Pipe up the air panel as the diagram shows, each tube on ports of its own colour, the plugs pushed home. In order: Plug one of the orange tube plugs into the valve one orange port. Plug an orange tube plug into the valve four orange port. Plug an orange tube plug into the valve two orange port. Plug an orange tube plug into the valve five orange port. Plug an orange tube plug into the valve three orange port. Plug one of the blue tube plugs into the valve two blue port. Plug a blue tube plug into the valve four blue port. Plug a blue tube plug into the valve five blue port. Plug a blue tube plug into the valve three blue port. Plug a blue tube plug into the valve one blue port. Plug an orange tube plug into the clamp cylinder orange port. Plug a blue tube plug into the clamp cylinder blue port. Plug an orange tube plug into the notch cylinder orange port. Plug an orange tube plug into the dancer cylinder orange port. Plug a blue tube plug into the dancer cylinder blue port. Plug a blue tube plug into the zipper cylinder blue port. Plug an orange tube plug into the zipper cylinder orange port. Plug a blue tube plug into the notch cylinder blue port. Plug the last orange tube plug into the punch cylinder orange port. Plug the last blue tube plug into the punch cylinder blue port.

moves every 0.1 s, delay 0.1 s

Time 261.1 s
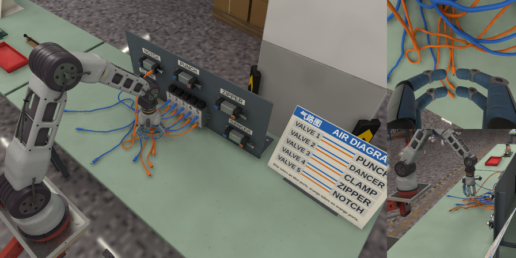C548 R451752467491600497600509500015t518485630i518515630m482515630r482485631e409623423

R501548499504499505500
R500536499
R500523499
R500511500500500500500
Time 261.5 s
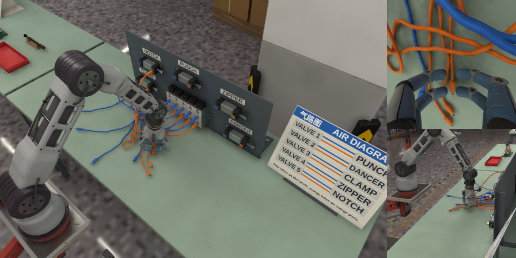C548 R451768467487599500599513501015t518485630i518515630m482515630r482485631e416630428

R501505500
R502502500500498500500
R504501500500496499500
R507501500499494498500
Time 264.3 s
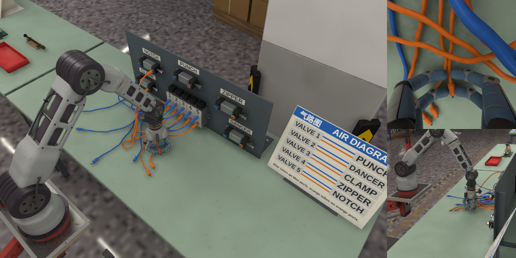C548 R457770467502600492598500521004t518485628i518506631m482513631r482488631e416632432

Rt500502501i500495496m500495497r500505497
Rt500505500i500491493m500490495r500510495
Rt500508497i500486489m500485491r500515491
R500503500i500486490r500516491
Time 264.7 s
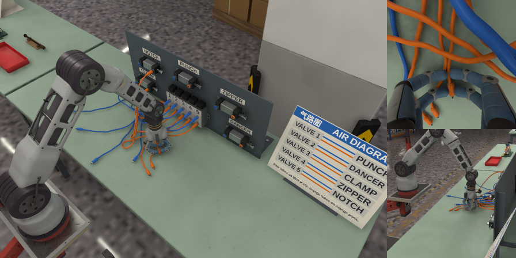C548 R457770467502600492598500521001t518487628i518504631m482512630r482488631e416632431

Rt500507498
Rm500486492
R500502499t500508498i500486491
R500500499r500517490
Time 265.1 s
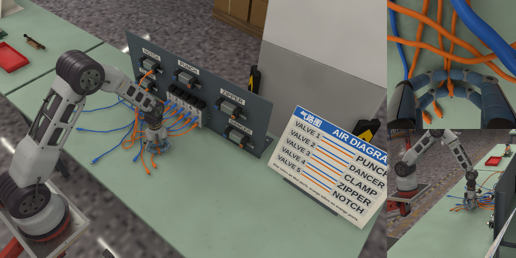C548 R457770467502600492598500521000t518487628i518504630m482511630r482487631e416632432

R501494499499500500500t500508497
R502486500499499500500i500485490m500485492r500518490
R503477501500496500500t500508496i500484490
R505471502500493500500
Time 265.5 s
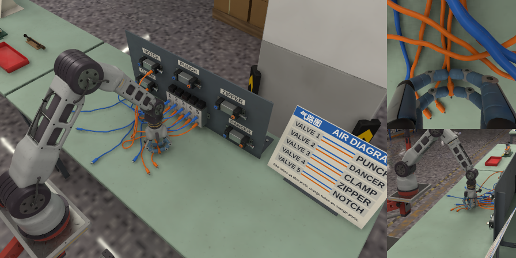C548 R457767467502600492598500522000t518488629i518504631m482510630r482487631e415631430

R508469502500492500500i500484489
R509472503500492500500t500509495m500484491r500519489
R507481502500494500500
R504490502499497500500
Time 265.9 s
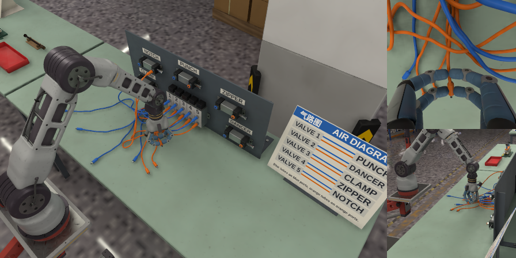C548 R461754468503600492594499534000t518488630i518504632m482510631r482487632e410625425

Ri500483488m500484490
R500499500500499500500
hold
R500500500t500510494
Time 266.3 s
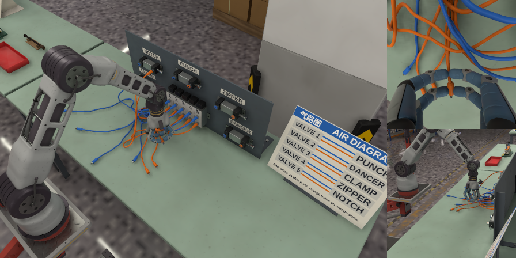C548 R461752468504600492593500536000t518488630i518504632m482510631r482487632e410625425

hold
hold
hold
Rr500520488
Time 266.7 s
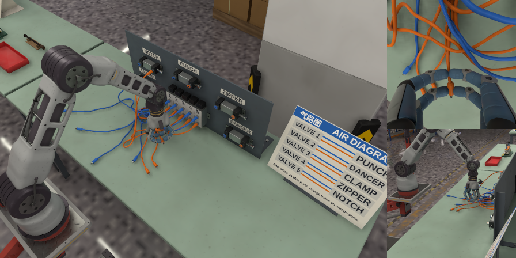C548 R461752468504600492593500536000t518488630i518504632m482510631r482487632e410625425

R501501500500499500500
R503504501501497500500
R508511502501492501500
R514521503502486501500m500483490
R516528503502485500500
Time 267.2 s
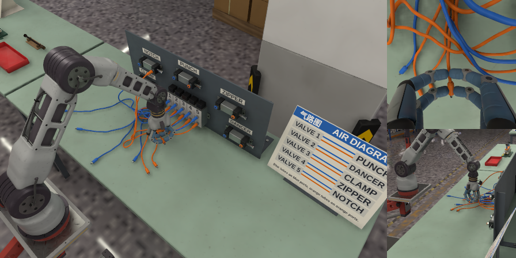C548 R463754469503600493591500542000t518488631i518504632m482510631r482488633e412626426

R512529502501489500500
R506526501501494500500
R502520501501497500500
R500513500500499500500
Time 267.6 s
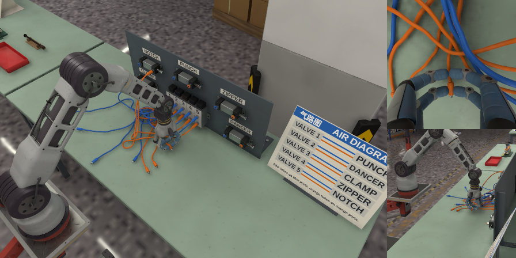C548 R468766470504600495583500556000t518488631i518504632m482510632r482487633e419634430

R500507500
R500503500t500509495i500485490m500485491r500518489
Rt500503497i500496495m500494495r500509494
Rt500497499i500509498m500503498r500499497
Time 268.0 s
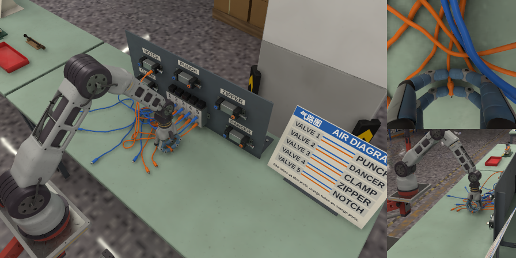C548 R468770470504600495582499557000t518488631i518504632m482510632r482487633e420636431

Rt500495500i500513499m500507499r500496498
Rt500494501i500514500m500507500r500495499
Ri500513501r500495500
Rt500499500i500510500m500502500r500498500
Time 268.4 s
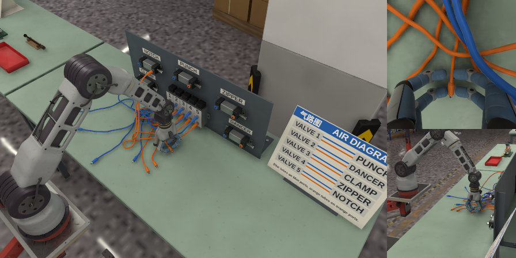C548 R468770470504600495582499557012t518484631i518512630m482515630r482485631e420636431

Ri500508501
hold
hold
R500500501i500503501
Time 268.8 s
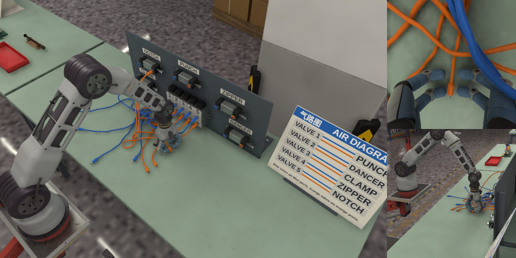C548 R468770470504600495582499557021t518483631i518520630m482517630r482483631e420636431

Ri500502501
R500501501i500501501
R500502502
R500502502i500500501
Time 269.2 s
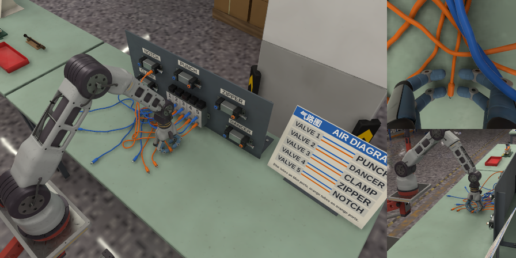C548 R468770470504600495582499557021t518483631i518520630m482517630r482483631e420636431

R500502501i500500501
R500502500i500500501
R500502500i500500501
Ri500500501
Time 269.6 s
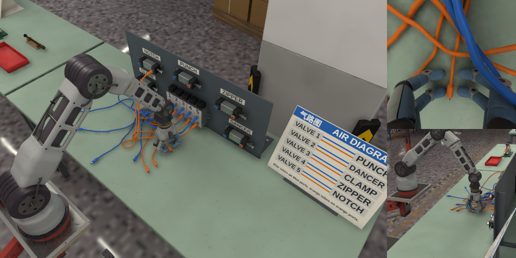C548 R468771471504600496582499557019t518483630i518518630m482517630r482483631e420636432

Ri500499501
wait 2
Rt500503500i500497500m500497500r500503500
Rt500504500i500495500m500495500r500505500
Rt500504500
R499502500t500503500i500496500m500495500r500505500
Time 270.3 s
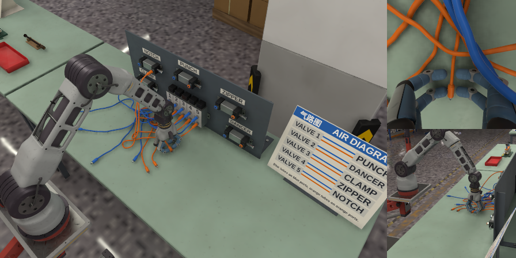C548 R468771471504600496582499557011t518487630i518514630m482513631r482486631e420636432

Rt500500499i500498499m500498499r500503499
Rt500503498i500492496m500492496r500508496
Rt500507496i500487493m500487492r500514492
Rt500508496i500487493m500486492r500515492
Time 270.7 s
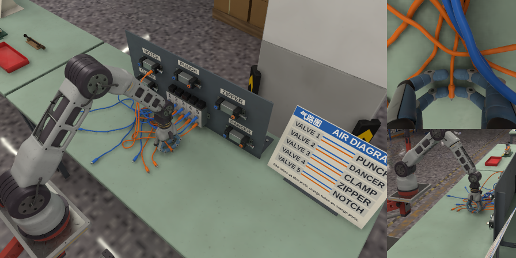C548 R468771471504600496582499557005t518489629i518510629m482512630r482488630e420636432

Rt500505498i500491496m500488494r500512494
Rt500504499i500493497m500490496r500511495
Rt500506497i500490495m500486493r500514493
Rt500507496i500488494m500485492r500515492
R500501500i500488493r500516491
R500499500t500507496m500485492
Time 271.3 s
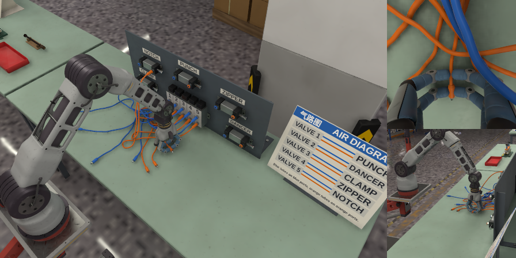C548 R468771471504600496582499557001t518491629i518508629m482511630r482489630e420636432

R500491499i500488493
R500481500
R500477500m500484491
R500481500
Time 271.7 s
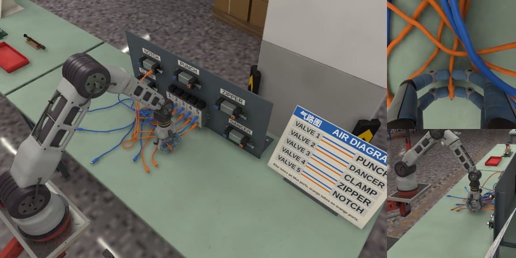C548 R468767470504600495582499557001t518491629i518508629m482511630r482489630e419634430

R500488500
Rt500508495i500487492
hold
hold
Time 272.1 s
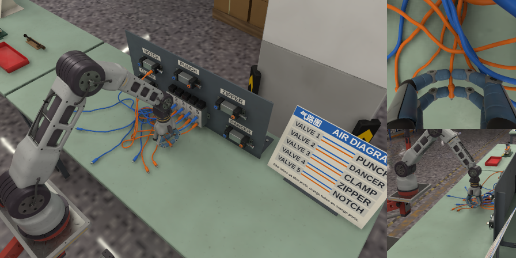C548 R468762470504600495582499557001t518491629i518508630m482511630r482488630e417631429

R501498500500499500500r500517491
R503494499500497500500t500511493i500481487m500479486r500522486
R506484496500492500500t500513491i500479484m500476483r500525483
R509473493500486501500
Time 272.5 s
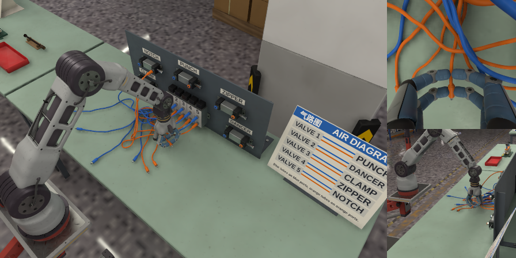C548 R469760470504600495580500560000t518492629i518508630m482511630r482489631e416630427

R513460490500479501500t500513491i500479484
R518453487500474500500t500513491
R522452483500471500500
R527457480500469500500i500478484r500526483
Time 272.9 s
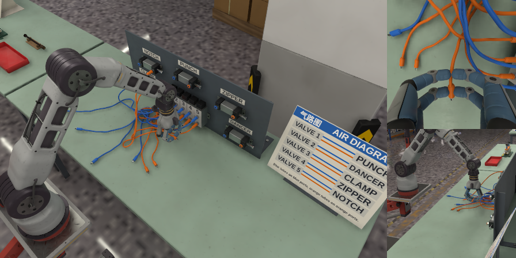C548 R474744466505600497560500580000t518492629i518508630m482510630r482489630e413624420

R534469475500467500500m500475483
R542481469500465500500t500513491
R548491465500464500500
R551495463500463500500r500526482
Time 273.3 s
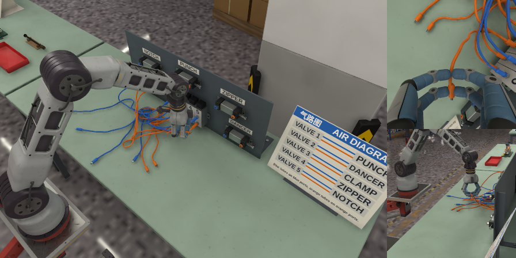C548 R491730453506600500508500600000t518493629i518508630m482510631r482489631e418622409

R551497463500463499500i500477483
R550499464500464499500t500513491
R546505470500467499500
R541514478500471499500
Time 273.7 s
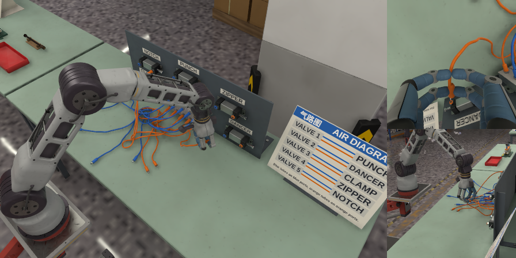C548 R510728438506600503461500592000t518493629i518508631m482510631r482489631e427627404

R534524489500478499500
R528533499500484499500
R524536507499488499500
R522533511499491499500
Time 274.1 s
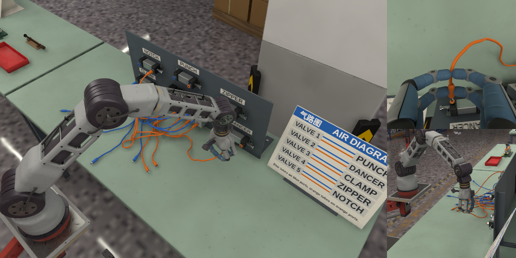C548 R526738433505600505432500573000t518493629i518508631m482510631r482489631e440639403

R520526515500494500500
R517517516501496500500
R513510514
R508505510
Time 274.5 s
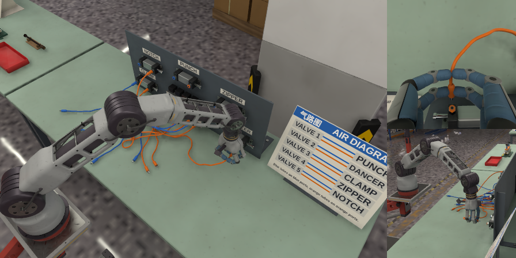C548 R535750439504600505424500565000t518493629i518508631m482510631r482489631e450655407

R505502505500500499500
R502500502
hold
hold
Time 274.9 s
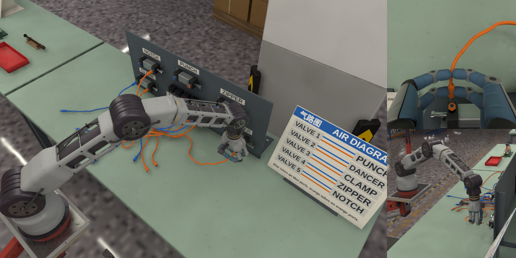C548 R537751441505600505424500565000t518493629i518508631m482510631r482489631e450657408

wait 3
R501500502
R503500503499500501500
R505500506498499502500
R507500507498499502500
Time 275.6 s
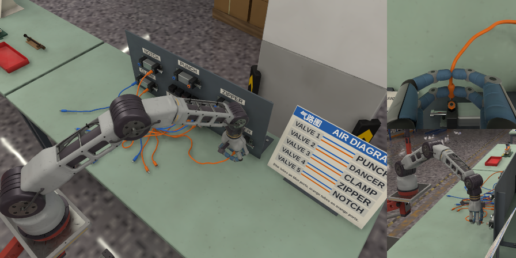C548 R538751442505600505424500565000t518493629i518508631m482510631r482489631e451658409

R506500508
R506500507499500500500
R505500506
R505500506
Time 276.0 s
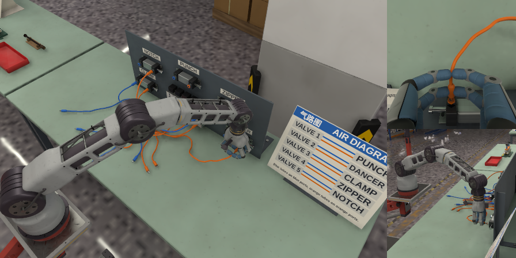C548 R540751445503600502424501564000t518493629i518508631m482510631r482488631e453664411

R506500507m500475482
R506500507
R506500507
R504500506
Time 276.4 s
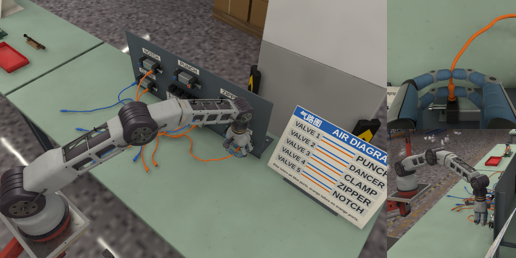C548 R542751447503600502424501565000t518493629i518508631m482510631r482489631e454669412

R504500505
Rr500526482
hold
hold
R501500502
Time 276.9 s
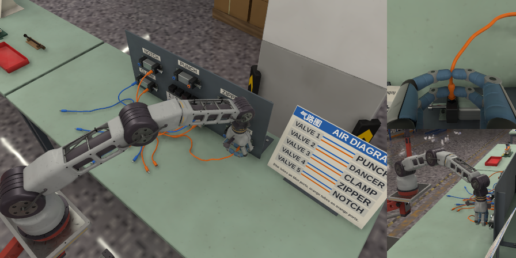C548 R542751447503600502424501565000t518493629i518508631m482510631r482489631e454669412

R499500500
R498500499
hold
hold
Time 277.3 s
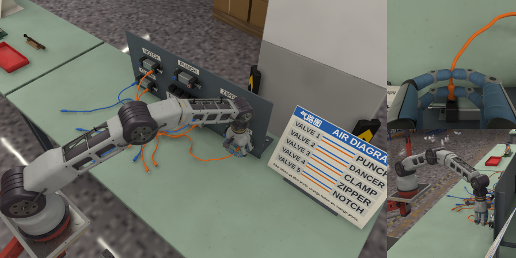C548 R542751447503600502424501565000t518493629i518508631m482510631r482489631e454667412

hold
Rt500509494i500483488m500481488r500520487
R500500500t500499498i500496495m500494495r500507495
Rt500493501i500506499m500504499r500497499
Rt500492501i500507499m500505499r500496499
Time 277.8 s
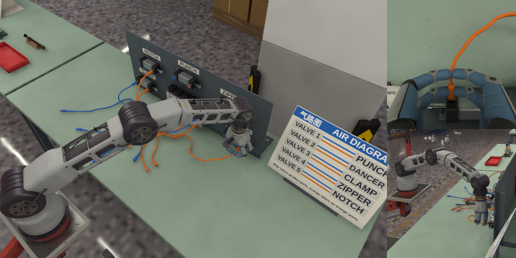C548 R542751447503600502424501565001t518492629i518509631m482511631r482488631e454667412

Rt500492502i500508500m500506500r500496500
Rt500497501i500504501
Ri500501501m500501501r500499500
Rt500501500
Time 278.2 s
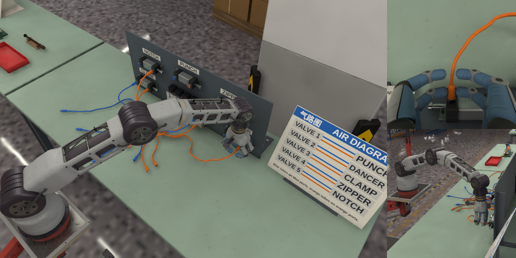C548 R542751447503600502424501564016t518484631i518516631m482516631r482484630e454667412

Rr500501500
hold
R500499500
R499498499
R498494498500501500500
R496489495500503500500
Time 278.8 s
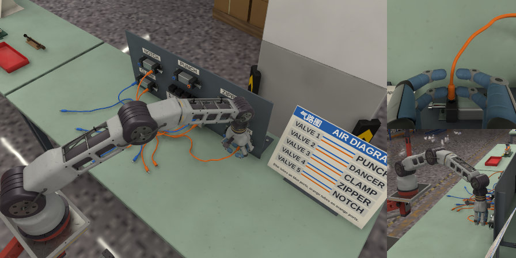C548 R542750446503600502424501565015t518485631i518515631m482516631r482485630e454667412

R491482489500507500500
R485477483500513500500
R479472478500519500500
R474472477500523500500
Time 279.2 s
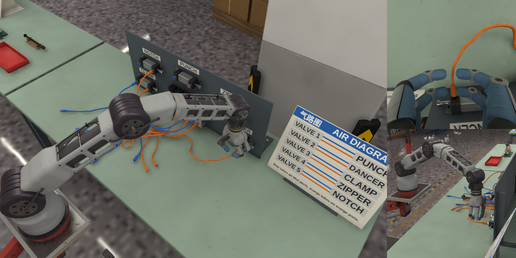C548 R537742441504600502434501575015t518485631i518515631m482516631r482485630e450657409

R466476483500529500500
R457481491500534500500
R448487502500539500500
R442492511500543500500
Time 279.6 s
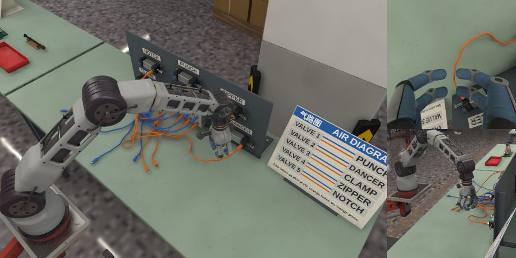C548 R520732435505600501475500597015t518485631i518515631m482516631r482485630e437636404

R438495515500545500500
R437495516500546500500
R437496517499547500500
R437496517499547501500
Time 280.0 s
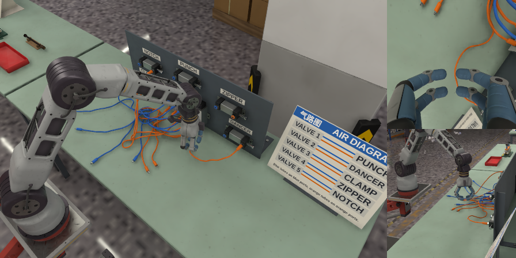C548 R490730443506600497550500587015t518485631i518515631m482516631r482485630e415619406

R437496517500547501500
R437496516499547500500
R438499516499547500500
R439504516499546501500
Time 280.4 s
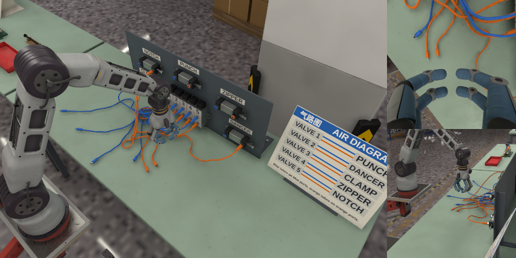C548 R462729450503600493594499534015t518485631i518515631m482516631r482485630e400611407

R443513516499544501500
R447520514499542500500
R456522511500536501500
R467519509500527501500
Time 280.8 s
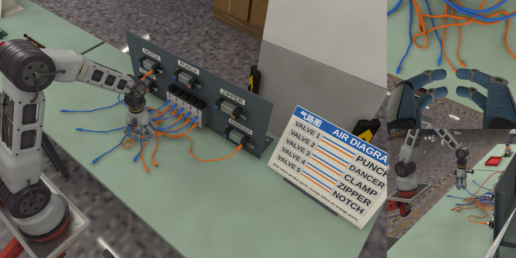C548 R439736457498600492596499473015t518485631i518515631m482516631r482485630e393610411

R481512506500516501500
R491506502500508500500
R497502500
hold
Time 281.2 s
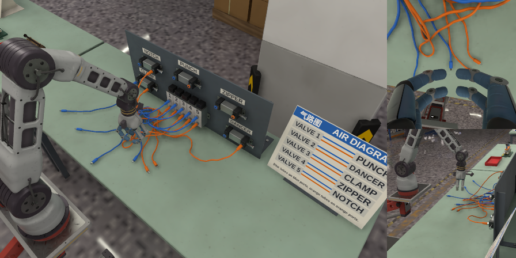C548 R434740458497600492591499458015t518485631i518515631m482516631r482485630e392610412

hold
R500505500500500499500
R500513501501500497500
R499530501501501493500
